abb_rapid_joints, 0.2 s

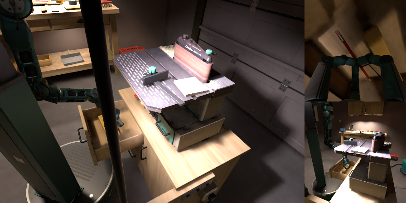R joints 40 -13 82 -54 -50 -79, 244 -230 544, 18 -19 -97, 29 95 -13, 4, tips 0 -8 137, 12 7 137, -7 4 137. Torso joints 590. Camera -385 -632 1344, 74 22 -64, 32 -95 4
MoveAbsJ [39.5,-13.4,82.2,-53.6,-49.9,-79.0], vmax, fine, tool0;
g_MoveTo 3.7;
Set_thumb [0.0,-7.9,136.8];
Set_index [12.0,7.0,136.7];
Set_middle [-7.5,4.3,137.2];
Set_torso [589.8];

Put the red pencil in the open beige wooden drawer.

MoveAbsJ [38.4,-11.8,79.2,-54.8,-50.3,-76.2], vmax, fine, tool0;
g_MoveTo 0.0;
Set_thumb [0.0,-4.5,134.1];
Set_index [7.5,4.4,134.5];
Set_middle [-3.4,2.3,134.1];
